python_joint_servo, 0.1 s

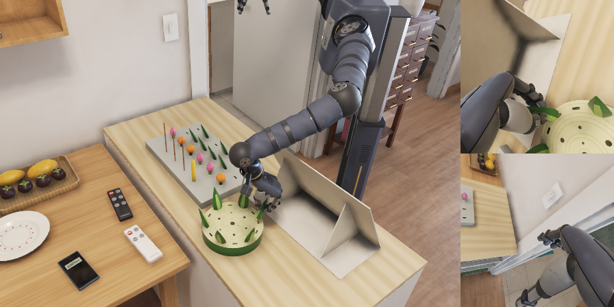R joints 145 56 -112 136 92 -78 78, 402 -181 455, 0 0 -100, 100 0 0, 96, tips 15 -12 123, 21 106 124, 4 106 125, -13 107 122, -28 104 102. L joints 61 77 -87 62 96 -94 163, 349 623 110, 16 -14 -98, 99 4 16, 6, tips 15 -36 125, 24 -57 126, 7 -58 125, -10 -40 62, -21 -40 56. Torso joints 822. Base. Camera 412 1485 959, 4 -80 -60, -100 -6 2
right.servo_j([2.524, 0.976, -1.955, 2.370, 1.600, -1.361, 1.358])
right.gripper.move(0.096)
right.move_thumb(0.015, -0.012, 0.123)
right.move_index(0.021, 0.106, 0.124)
right.move_middle(0.004, 0.106, 0.125)
right.move_ring(-0.013, 0.107, 0.122)
right.move_little(-0.028, 0.104, 0.102)
left.servo_j([1.072, 1.338, -1.516, 1.083, 1.679, -1.640, 2.847])
left.gripper.move(0.006)
left.move_thumb(0.015, -0.036, 0.125)
left.move_index(0.024, -0.057, 0.126)
left.move_middle(0.007, -0.058, 0.125)
left.move_ring(-0.010, -0.040, 0.062)
left.move_little(-0.021, -0.040, 0.056)
torso.move(0.822)
base.move(0.000, 0.000, 0.000)

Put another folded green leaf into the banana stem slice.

left.servo_j([1.066, 1.338, -1.516, 1.085, 1.679, -1.632, 2.849])
left.gripper.move(0.000)
left.move_thumb(0.015, -0.042, 0.123)
left.move_index(0.024, -0.054, 0.125)
left.move_middle(0.006, -0.055, 0.124)
left.move_little(-0.021, -0.040, 0.057)
